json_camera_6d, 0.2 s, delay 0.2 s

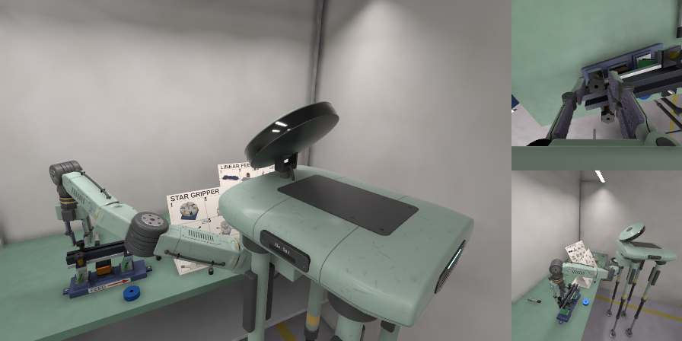R -599 239 942, -3 94 34, 99 -3 16, 37. Base. Camera 1580, 3 -94 -33
{"arm": {"position": [-0.599, 0.239, 0.942], "rotation": [-0.158, -0.335, 0.929, 0.987, -0.025, 0.159], "gripper": 0.037}, "base": [0.000, 0.000, 0.000]}

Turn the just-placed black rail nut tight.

{"arm": {"position": [-0.599, 0.239, 0.941], "rotation": [-0.463, -0.311, 0.830, 0.886, -0.132, 0.445], "gripper": 0.000}, "base": [0.000, 0.000, 0.000]}
